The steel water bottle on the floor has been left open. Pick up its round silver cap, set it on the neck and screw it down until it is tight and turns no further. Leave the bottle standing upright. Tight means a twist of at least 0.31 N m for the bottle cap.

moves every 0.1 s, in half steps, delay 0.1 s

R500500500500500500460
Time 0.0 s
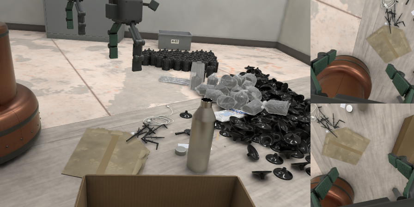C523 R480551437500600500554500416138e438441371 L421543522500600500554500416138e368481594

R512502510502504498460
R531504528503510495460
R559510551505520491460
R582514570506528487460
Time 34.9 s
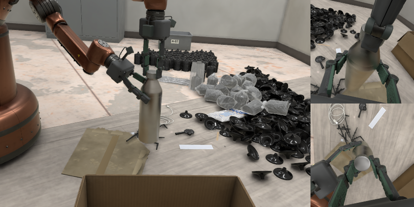C523 R501567480501600500585499447043e468477400 L500591480579550464459500409082e381525550

hold
R498494500500512500500
R498494500500522500500
R498496502500530500500
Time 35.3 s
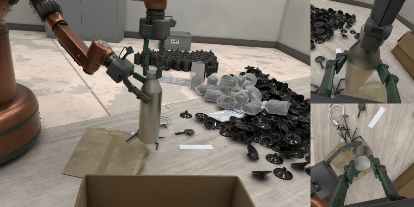C523 R501567480501600499581499442043e468478400 L500590480579550464458500409082e381525550

R500496502500530500500 L500498500
R500496500500522500500
R500494500
hold
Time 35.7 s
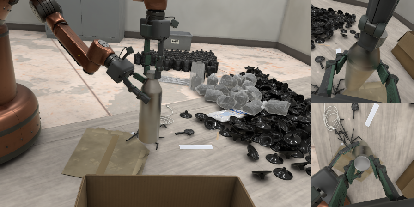C523 R501568480500600499572499431043e468479400 L500591480579550464458500409082e381525550

hold
hold
R498494500500508500500
R498494500500516500500
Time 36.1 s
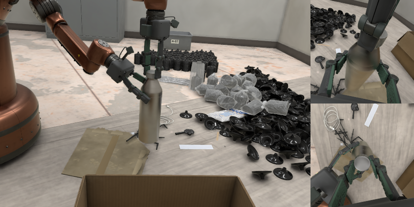C523 R501567480500600499571499430043e468479400 L500591480579550464458500409082e381525550

R498494500500522500500
R500494502500524500500
R500496502502520500500
hold
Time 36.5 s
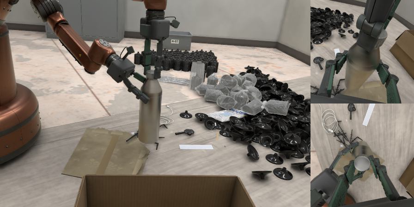C523 R501567480501600499565499424043e467480400 L500591480577550461455500411082e382524552

hold
hold
R500494500500508500500 L500496498500492500520
L500496500
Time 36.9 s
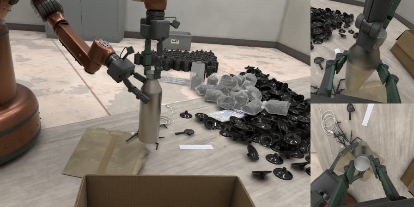C523 R501568480501600499564499423043e467480400 L500591480578550462456500410082e382525551

hold
hold
hold
hold
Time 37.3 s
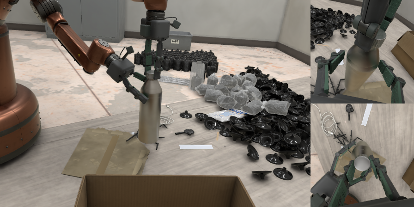C523 R501568480500600499561499421043e467481400 L500590480579550464458500409102e382525551

R502492500 L498496502500500500522
R511492494 L487490506
R524492488 L474480514
R543494479 L453470522
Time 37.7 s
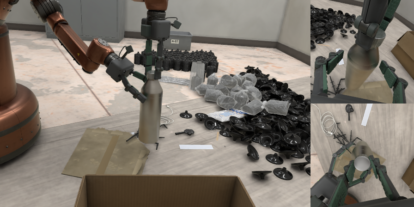C523 R503568479500600500562500421044e467480400 L498589481579550464458500409116e381525555

R558494471 L439460526
R577496461 L430456529
R590494455 L430456529
R600494452 L441462526
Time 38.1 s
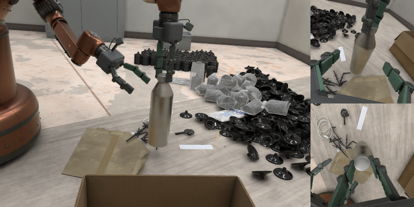C523 R516568473500600500562500421043e469478400 L486582487578550464458500409124e375527572

R601494450e517488516 L456470519
R600494452e518492522 L475482510
R596494452e518496525
R588494456e519500527
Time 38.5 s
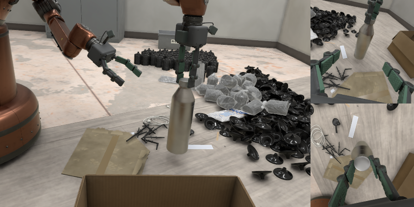C523 R534569463500600500562500421043e472477404 L480578489578550464458500409124e372527578

R581498461e517504530
R566510467e516512534
R552522473e512518535
R532534483e507522529
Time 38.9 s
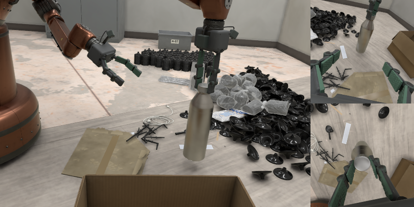C523 R547571457500600500562500421043e475479411 L481578489579550464458500409124e372527578

R517542491e504524526
R506538499e499522518
R500530500e498518514
R500520500500500498500e498514511
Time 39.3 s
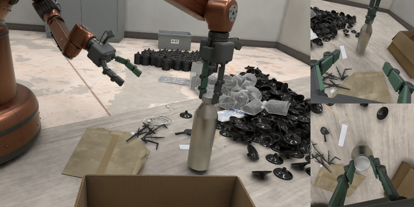C523 R550580455500600500562500421043e475484415 L481578489579550464458500409124e372527578

R498514500e499510506
R498504500e500506502
R498498500
hold
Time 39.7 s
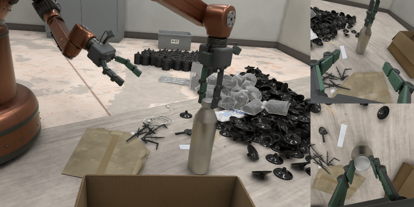C523 R550582456501600499562499421043e475485416 L480578489579550464458500409124e372528578

hold
hold
R500496500
R500502500500500500520
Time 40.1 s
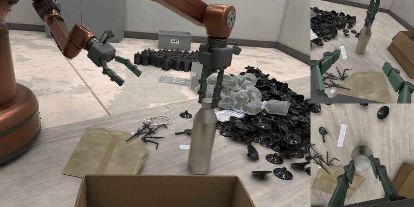C523 R550582455501600499561499421043e475485416 L480578489579550464458500409124e372528578

hold
R498504500 L500498500
hold
R498500500
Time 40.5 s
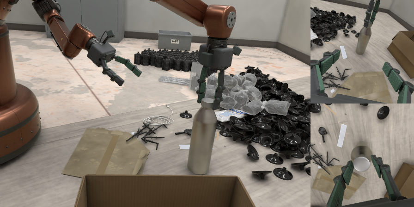C523 R550583455501600500561499421064e475486417 L481578489579550464458500409124e372528578

hold
R500494500500500498518
R500478500499500492500
R500456498499500484500
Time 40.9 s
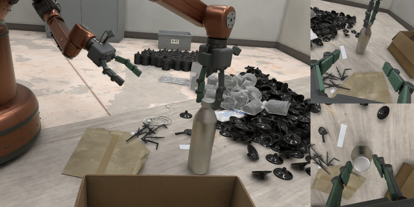C523 R550582456502600499561498421069e474485415 L481578489579550464458500409124e372528578

R491432497500500476500
R480422499502500471500
R470428501502500471500e471440418
R466444501502500477500
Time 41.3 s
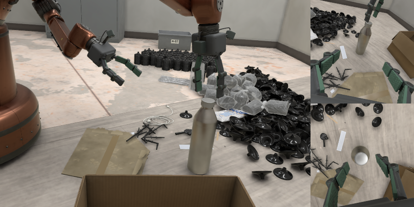C523 R547569455519598499560487421082e469476401 L481578489579550464458500409124e372527578

R476468502502500488500
hold
hold
hold
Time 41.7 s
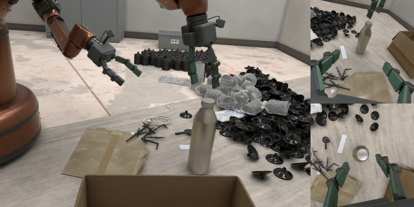C523 R544566456525597500559484421082e467472396 L481578489579550464458500409124e372527578

hold
hold
hold
hold
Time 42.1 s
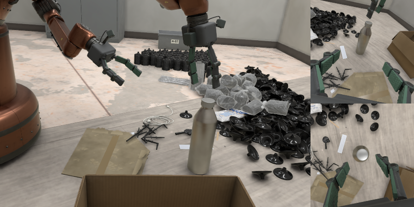C523 R544565455525597500559485421082e467472396 L481578489579550464458500409124e372527578

hold
hold
hold
hold
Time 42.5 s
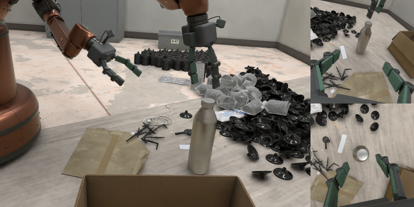C523 R544565455525597500559485421082e467472396 L481578489579550464458500409124e372527578

done
